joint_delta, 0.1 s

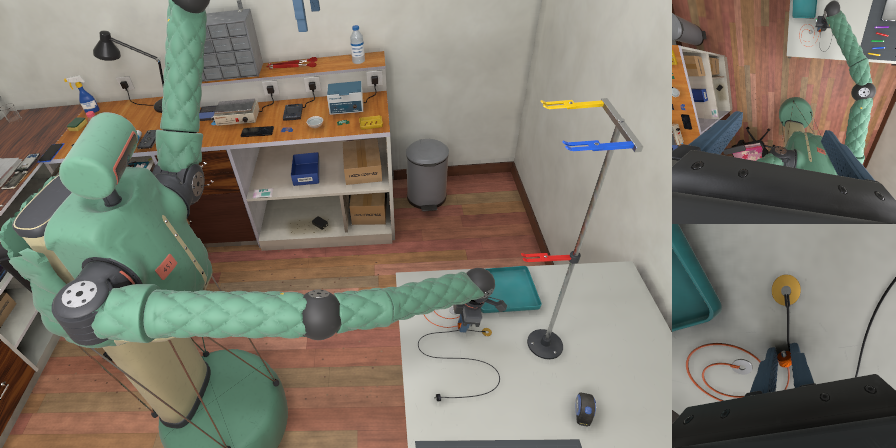R joints 85 -7 -120 35 -64 76 -151, 959 132 735, -15 -3 -99, 17 -99 0, 19. L joints -5 146 39 85 148 -111 30, 556 322 1636, 0 0 -100, 0 -100 0, 110. Torso joints 634. Camera 891 -755 2033, -23 69 -69, 97 20 -12

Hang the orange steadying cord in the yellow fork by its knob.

R502501501502500501501481
